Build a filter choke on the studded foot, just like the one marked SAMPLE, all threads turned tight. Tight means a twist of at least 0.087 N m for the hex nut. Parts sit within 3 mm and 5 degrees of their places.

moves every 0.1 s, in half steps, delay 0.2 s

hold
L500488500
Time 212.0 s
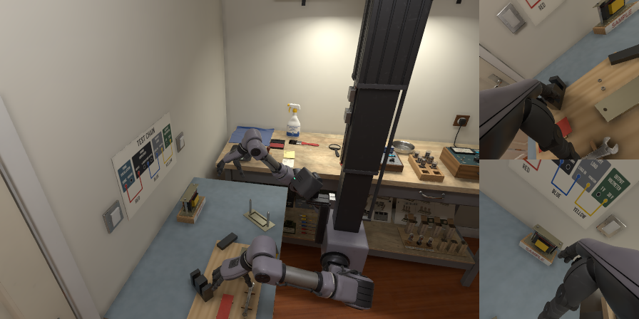C530 R486687537500600500402500521096t515488623i526605624m505606625r484606622l460602603e566696536 L490719411500600500598500479096t515512623i526395624m505394625r484394622l460398603e586698387

L500468500
L500468500
L500484500
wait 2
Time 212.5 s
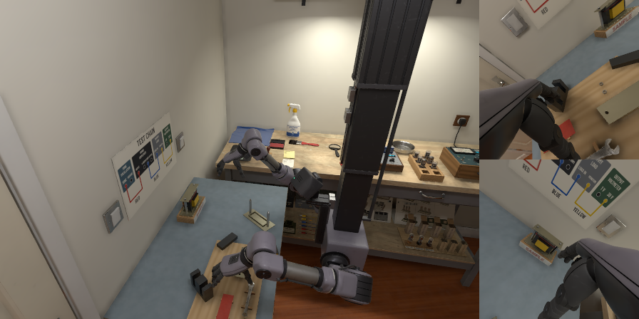C530 R486687537500600500402500521096t515488623i526605624m505606625r484606622l460602603e566696536 L490714411500600500598500479096t515512623i526395624m505394625r484394622l460398603e586696389

hold
Lr500502500
Lr502525500l502510504
Lr505555484l508539504
Lr505560458l512561482
Lr502539446l510552455
Lr500512463l504525457
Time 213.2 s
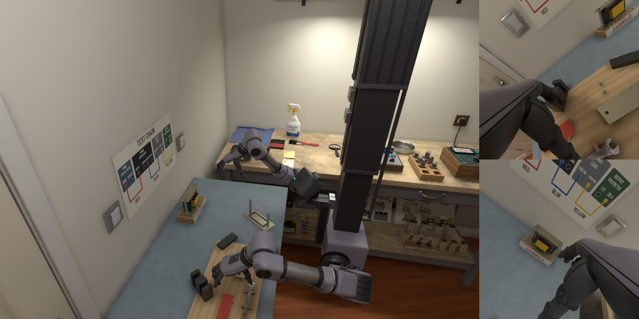C530 R486687537500600500402500521096t515488623i526605624m505606625r484606622l460602603e566696536 L490714411500600500598500479096t515512623i526395624m505394625r488447606l469437606e586696389

Lr500502484
Lr500500495l500500493
Ll500500495
R500496500e500496500 L500494500
R500488500e500488500 L500488500e500488500
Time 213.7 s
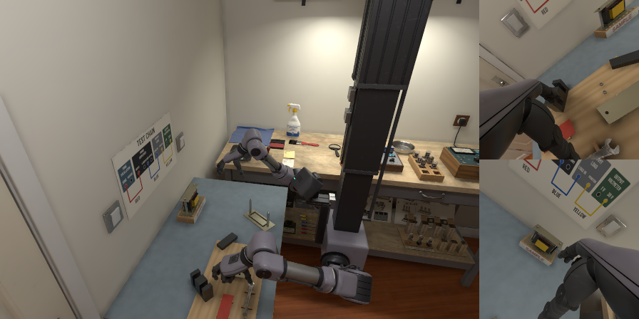C530 R486687537500600500402500521096t515488623i526605624m505606625r484606622l460602603e566696536 L490714411500600500598500479096t515512623i526395624m505394625r489460567l473463562e586696389

R500478500e500478500 L500478500e500478500
R500470500e500470500 L498472501e500470500
R500462500e498464501 L498464501e500462500
R498456501e489466502 L500458500e500458500
R497448499e488464503 L500448500e499452503
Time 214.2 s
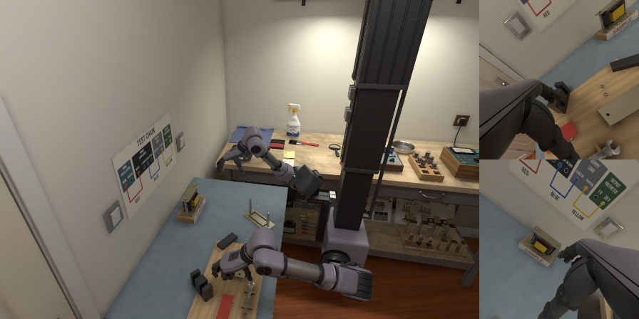C530 R486682537500600500402500521096t515488623i526605624m505606625r484606622l460602603e566691536 L490709411500600500598500479096t515512623i526395624m505394625r489460566l473462559e585690390

R499444498e494458501 L500442500e499450505
R500446500e500454500 L500446500e500450504
R498448501e501452502 L500450500e501452502
R497452499e500454500 L500456500e500454500
R497450499e500454500 L500454500e500454500
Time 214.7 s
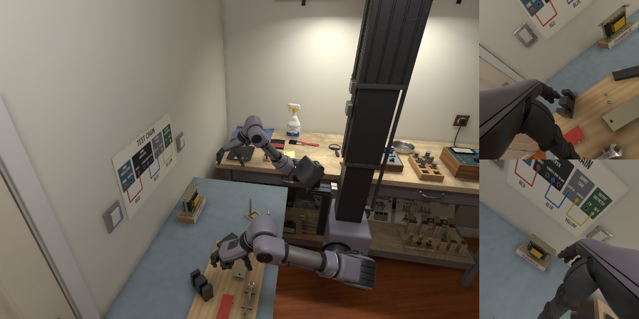C530 R486669537499600500402499521096t515488623i526605624m505606625r484606622l460602603e565679537 L490695412500600500598500478096t515512623i526395624m505394625r489460566l473462559e585677390

R497450499e500454500 L500452500e500454500
R498450501e500454500 L500452500e500454500
R497450499e502454499 L500454500e500454500
R497450499e502452499 L500452500e500454500
R497452499e502454499 L500454500e500454500
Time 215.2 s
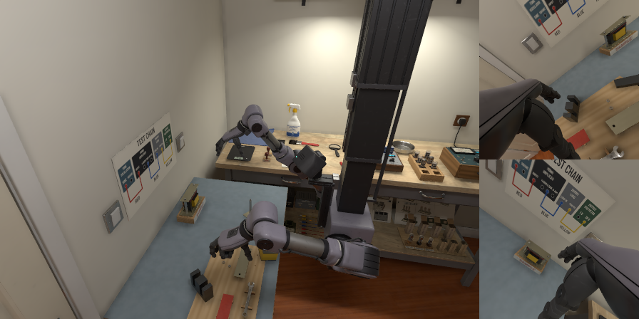C530 R486657537499600500402499521096t515488623i526605624m505606625r484606622l460602603e565667537 L490683412500600500598500478096t515512623i526395624m505394625r489460566l473462559e585664390

R499450498e500454500 L500452500e500454500
R500448500e500452500 L500452500e500452500
R497450499e500452500 L500452500e500452500
R497450499e500454500 L500452500e500454500
R497452499e500454500 L500454500e500454500
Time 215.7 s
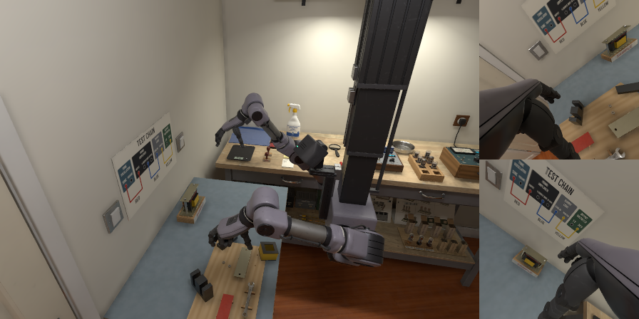C530 R486644537499600500402499521096t515488623i526605624m505606625r484606622l460602603e565654537 L490670412500600500598500479096t515512623i526395624m505394625r489460566l473462559e585652390

R498452501e500452500 L500454500e500454500
R498450501e500454500 L500454500e500454500
R498448501e501452502 L500450500e501452502
R497448499e502452499 L500450500e501452502
R497450499e502452499 L500452500e500454500
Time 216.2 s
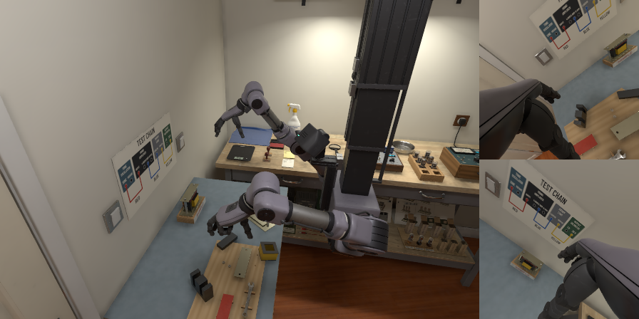C530 R486630537499600500402499521096t515488623i526605624m505606625r484606622l460602603e565642537 L490657412500600500598500479096t515512623i526395624m505394625r489460566l473462559e585639390

R497452499e500454500 L500454500e500454500
R497452499e500454500 L500454500e500454500
R499450498e500454500 L500452500e500454500
R499452498e500454500 L500454500e502454499
R497460499e503452498 L500464500e501460495
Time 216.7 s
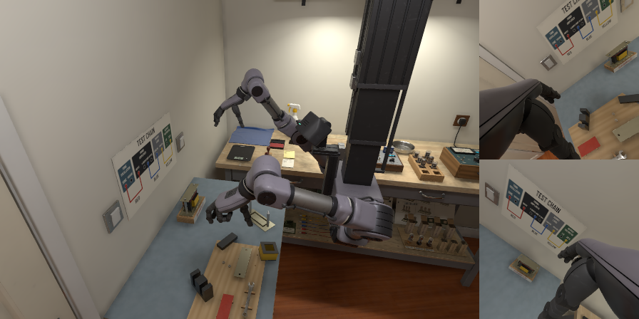C530 R486619537499600500402499521096t515488623i526605624m505606625r484606622l460602603e565629537 L490645412500600500598500479096t515512623i526395624m505394625r489460566l473462559e585627390

R498468501e514448496 L500470500e501466495
R500476500e512462497 L500478500e501476497
R500488500e504484500 L500488500e500488500
hold
hold
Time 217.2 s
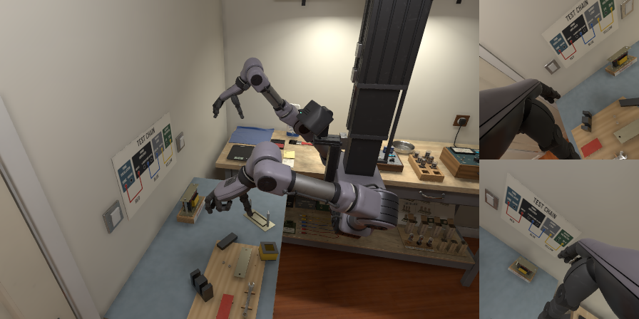C530 R486611537500600500402500521096t515488623i526605624m505606625r484606622l460602603e566619536 L490637411500600500598500479096t515512623i526395624m505394625r489460566l473462559e585619389

L500498500
R501496502e500496500 L500494500
R500490500e500490500 L500490500
R500482500e502482499 L500482500e500482500
R500474500e500474500 L500474500e500474500
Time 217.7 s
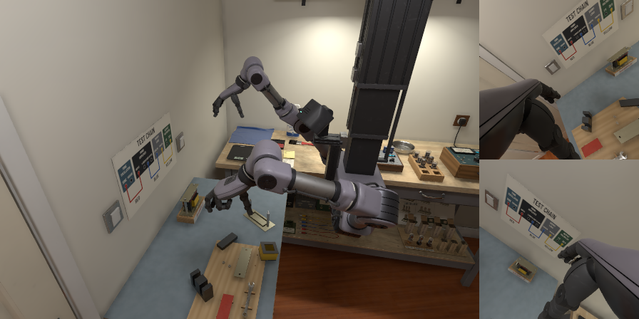C530 R486610537500600500402500522096t515488623i526605624m505606625r484606622l460602603e566619536 L490636412500600500598500479096t515512623i526395624m505394625r489460566l473462559e585618390

R500466500e500466500 L500466500e500466500
R500458500e494466501 L500458500e500460500
R500450500e488466503 L500450500e499454503
R500442500e490460503 L500444500e499450505
R500444500e498456501 L500446500e500450504
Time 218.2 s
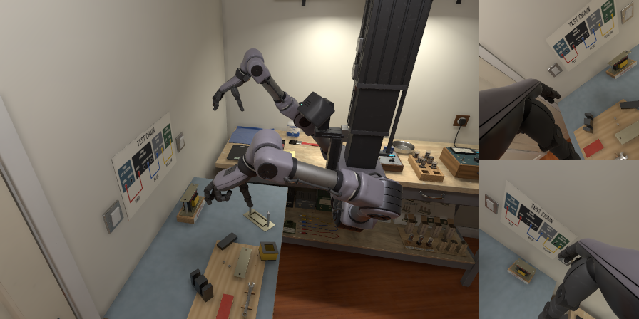C530 R486600537500600500402500521096t515488623i526605624m505606625r484606622l460602603e565610536 L490626411500600500598500479096t515512623i526395624m505394625r489460566l473462559e585609390

R497450499e500454500 L500450500e499454503
R497450499e502454499 L500450500e501454502
R497450499e500452500 L500452500e500454500
R498448501e502454499 L500452500e500454500
R498450501e500454500 L500452500e500454500
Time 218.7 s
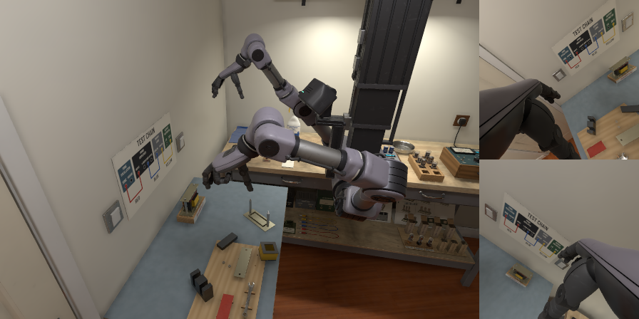C530 R486586537499600500402499521096t515488623i526605624m505606625r484606622l460602603e565598537 L490612412500600500598500479096t515512623i526395624m505394625r489460566l473462559e585596390

R497448499e502452499 L500452500e500452500
R497450499e502454499 L500454500e500454500
R499450498e502454499 L500454500e500454500
R497450499e500454500 L500452500e500454500
R497452499e500454500 L500454500e500454500
